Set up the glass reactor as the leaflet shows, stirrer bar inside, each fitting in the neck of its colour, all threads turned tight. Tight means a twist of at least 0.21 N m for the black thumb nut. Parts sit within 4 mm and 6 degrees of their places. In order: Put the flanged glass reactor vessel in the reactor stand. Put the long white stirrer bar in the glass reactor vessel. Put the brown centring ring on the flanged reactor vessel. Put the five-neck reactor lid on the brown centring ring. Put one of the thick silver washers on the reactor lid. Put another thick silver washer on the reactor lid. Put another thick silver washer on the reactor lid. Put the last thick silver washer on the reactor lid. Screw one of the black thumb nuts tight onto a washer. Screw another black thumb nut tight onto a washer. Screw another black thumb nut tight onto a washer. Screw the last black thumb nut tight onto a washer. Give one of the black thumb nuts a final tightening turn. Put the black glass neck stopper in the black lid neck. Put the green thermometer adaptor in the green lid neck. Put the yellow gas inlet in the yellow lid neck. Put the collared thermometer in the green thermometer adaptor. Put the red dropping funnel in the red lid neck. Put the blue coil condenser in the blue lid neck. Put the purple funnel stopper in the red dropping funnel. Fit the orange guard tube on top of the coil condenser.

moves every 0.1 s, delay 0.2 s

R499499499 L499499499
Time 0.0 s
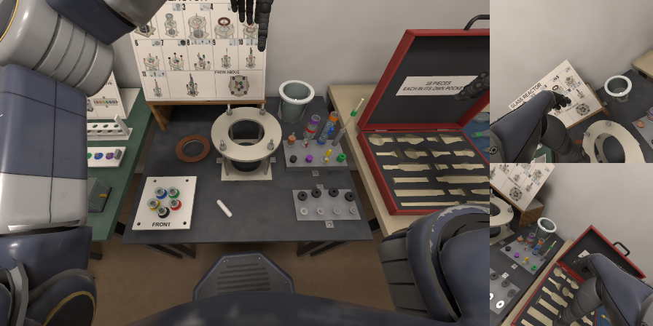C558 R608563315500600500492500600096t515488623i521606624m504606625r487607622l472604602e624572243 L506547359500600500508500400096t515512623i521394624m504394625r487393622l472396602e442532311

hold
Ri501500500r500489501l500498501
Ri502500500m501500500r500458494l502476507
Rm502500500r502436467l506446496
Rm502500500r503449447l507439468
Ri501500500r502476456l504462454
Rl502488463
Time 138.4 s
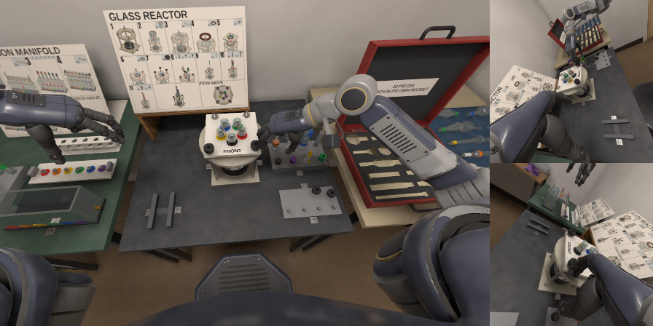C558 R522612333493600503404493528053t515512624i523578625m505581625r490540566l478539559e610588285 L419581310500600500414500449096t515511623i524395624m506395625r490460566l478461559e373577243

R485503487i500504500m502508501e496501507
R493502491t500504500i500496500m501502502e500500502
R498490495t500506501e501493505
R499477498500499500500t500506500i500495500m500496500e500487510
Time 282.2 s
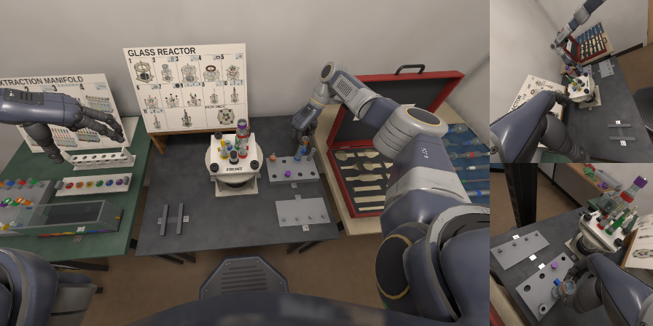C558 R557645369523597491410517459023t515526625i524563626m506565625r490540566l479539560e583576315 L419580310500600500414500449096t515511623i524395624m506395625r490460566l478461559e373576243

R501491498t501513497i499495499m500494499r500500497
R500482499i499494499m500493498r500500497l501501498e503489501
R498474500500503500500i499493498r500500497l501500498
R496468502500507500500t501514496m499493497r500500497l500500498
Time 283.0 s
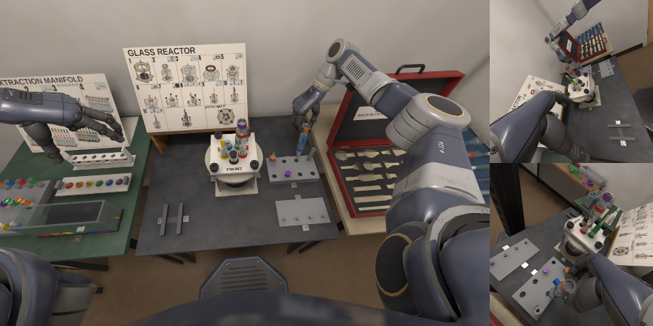C558 R553626372521597487404517476019t515529624i524564625m506562625r490540560l479540554e585569315 L419580310500600500414500449096t515511623i524395624m506395625r490460566l478461559e373576243

R462452516500539500500i499492498e502476500
R460453513501542500500e504476498
R459454508501543500500r500501499l500501499e503474498
R458456503501543501500e500470498
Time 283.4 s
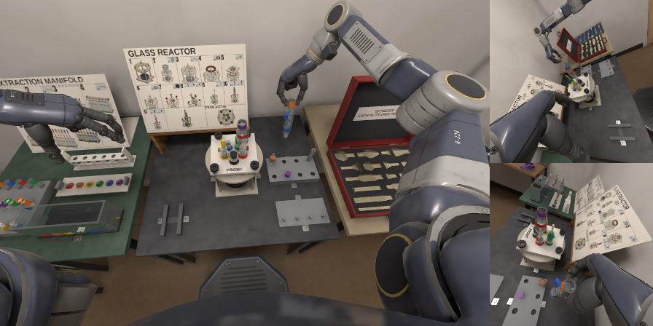C558 R534603381510597477409518538019t516530624i524564625m506563625r490541557l478541552e586557315 L419581310500600500414500449096t515511623i524395624m506395625r490460566l478461559e373576243

R457459497500544501500e496463496
R456460492500543501500r499501499
R456464485500541500500
R457470480500540500500e476476503
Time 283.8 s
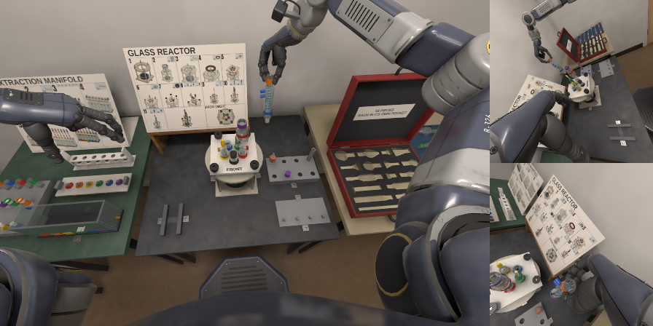C558 R514584381494597477452517586019t516530624i524564625m506563625r490542556l478542551e584540314 L419580310500600500414500449096t515511623i524395624m506395625r490460566l478461559e373576243

R460478476500536501500e474489507
R464486473500531501500e472496509
R470495472500527500500e472503510
R475504472500524500500e474503508
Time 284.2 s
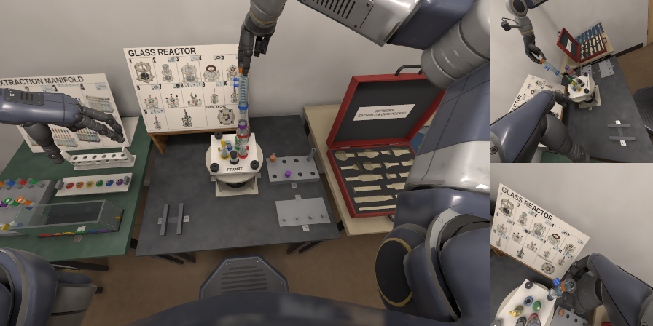C558 R497575372483597483498517599019t516530624i524564625m506563625r490542556l478542551e576533315 L419581310500600500414500449096t515511623i524395624m506395625r490460566l478461559e373576244

R480515474500521501500e478503506
R485523477500518501500
R492527484500516500500
R497527491499513500500
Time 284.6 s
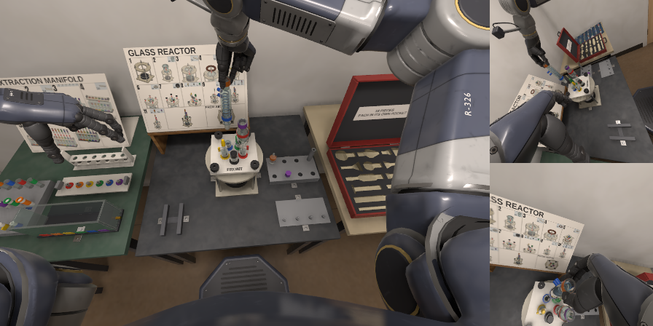C558 R485580360478597491535517592019t516530624i524564625m506563625r490542556l478542551e563534319 L419580310500600500414500449096t515511623i524395624m506395625r490460566l478461559e373576244

R499520495499508500500
R501512497500505500500
R502505499
hold
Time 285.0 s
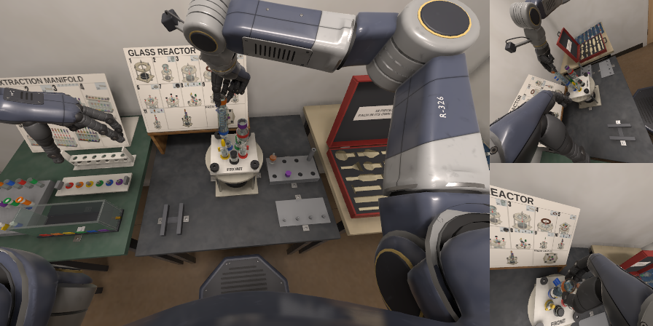C558 R484589358477597493547517587019t516530624i524564625m506563625r490542556l478542551e560537320 L419580310500600500414500449096t515511623i524395624m506395625r490460566l478461559e373576243

hold
hold
Rt500516495m500491496r500501500
hold
hold
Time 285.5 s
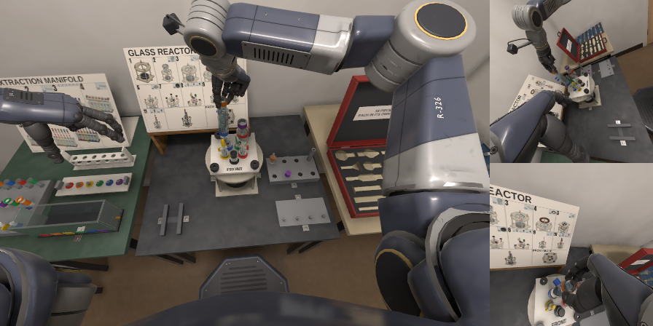C558 R484590358477597494548517586019t515530624i524564625m506563625r490542556l478542551e560538321 L419580310500600500414500449096t515511623i524395624m506395625r490460566l478461559e373576244

hold
hold
R502499499
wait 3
R502500497501500498500
R502501497503500497500e495494499
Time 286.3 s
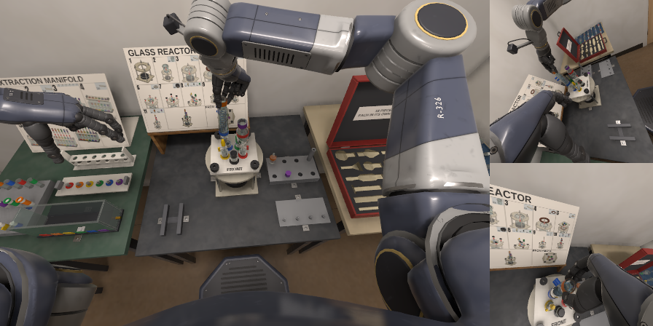C558 R484590358477597494548517586019t515530624i524564625m507563625r490543556l478542551e560538321 L419580310500600500414500449096t515511623i524395624m506395625r490460566l478461559e373576244

R501501497503500497500
R501500497502500497500
R502500498
R502500499501500499500
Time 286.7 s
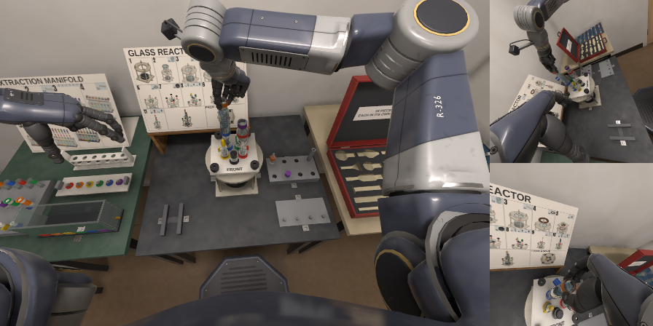C558 R484591358480598497549513586019t515530624i524564625m507563625r490543556l478542551e558536320 L419581310500600500414500449096t515511623i524395624m506395625r490460566l478461559e373576243

hold
hold
hold
R501499499
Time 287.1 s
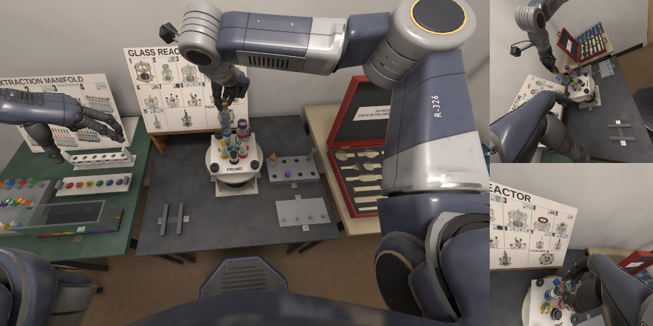C558 R485591357483598498549510587019t515530624i524564625m507563625r490543556l478542551e558536320 L419581310500600500414500449096t515511623i524395624m506395625r490460566l478461559e373576243

R501500500501499501500
R501504499
R501508499
R502511499
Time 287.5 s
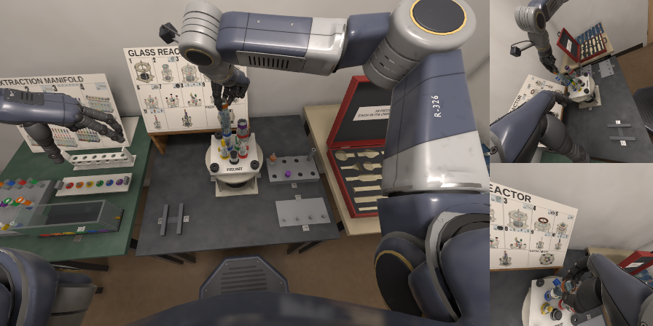C558 R484592358482598499548510587019t515530624i524564625m507563625r490543556l478542551e558536320 L419581310500600500414500449096t515511623i524395624m506395625r490460566l478461559e373576244

R502513499
R501512499
R501508499
R501504498
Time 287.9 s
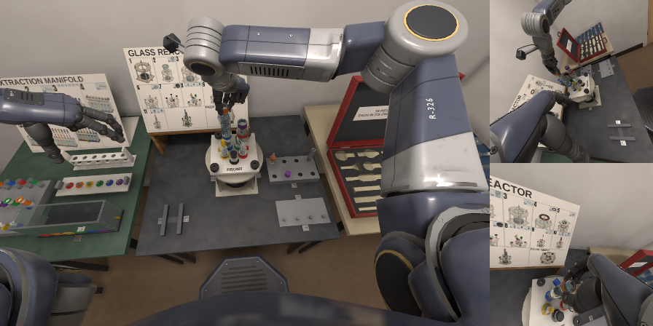C558 R485597358482598498548510587019t515530624i524564625m507563625r490543556l478542551e558539321 L419581310500600500414500449096t515511623i524395624m506395625r490460566l478461559e373576243

hold
hold
hold
Rt500512497i499494498m499493497
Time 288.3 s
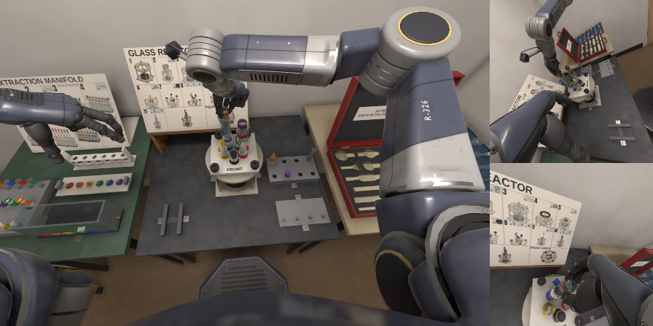C558 R484599358482598499548510587018t515530624i524564625m507563625r490543556l478542551e558540322 L419581310500600500414500449096t515511623i524395624m506395625r490460566l478461559e373576244

R501499499t500504499i500498499m500497499
Rt500499500i500501500m500501500
R501497499t500498500i500502500m500502500
R502491499t500497500i500503500m500503500
R502484500t500496500i500504500m500504500
R505479501500499500500t500493500i500507500m500508500r500498503l501498502e503488496
R510478502500498499500m500507500r500498506l500499503
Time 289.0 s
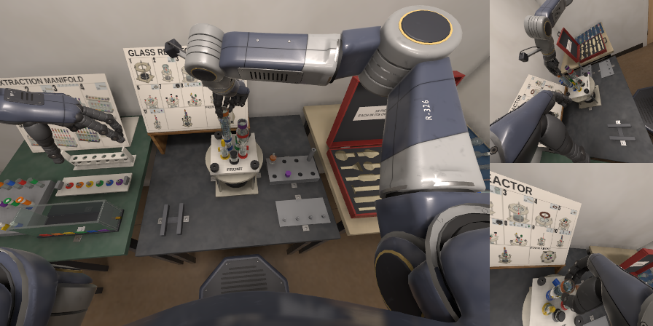C558 R485596358482598499548510587025t515526624i524567625m507565625r490543556l478542551e558539321 L419581310500600500414500449096t515511623i524395624m506395625r490460566l478461559e373576243

R521486506500497499500r500499504l501498506
R532498509500496499500t500499500r500500503
R543513509500494498500r500500502l500499502e540504492
R549525506501492498500l500500502e545508489
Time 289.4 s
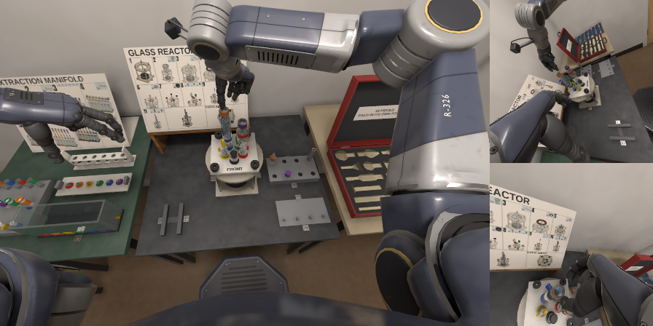C558 R491589360483599498545509589038t515520624i524573625m507573625r490541561l479540555e567535319 L419580311500600500414501449096t515511623i524395624m506395625r490460566l478461559e374576244

R550533502501491498500r500500502e545514487
R547538497501490498500r500500502e544517484
R544542494501489497500r500500502l500500502e541518482
R541544491501489497500r500500502e534520482
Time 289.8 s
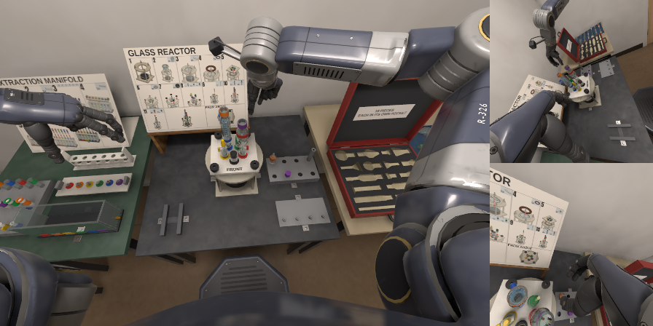C558 R509599362486599497536508593038t515520624i524573625m507573625r490541563l478539558e582539315 L419580310500600500414500449096t515511623i524395624m506395625r490460566l478461559e373576243

R537546488501490497500e532520481
R534549487502489497500r500499501l501500500e526522482
R531551486502489497500e522524483
R528552485501490497500e520528483
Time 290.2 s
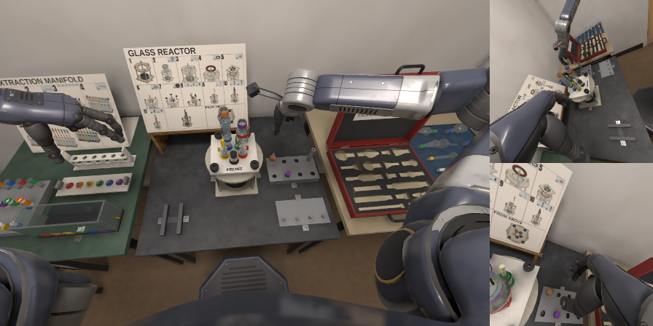C558 R529622359492600497518504598038t515520624i524573625m507573625r490541565l478539560e601550304 L419580311500600500414500449096t515511623i524395624m506395625r490460566l478461559e373576244

R523554485502491497500e515530485 Le500501502
R519554486502491498500e510533487
R514550489501492498500e508532488
R509544491501494499500e502530492
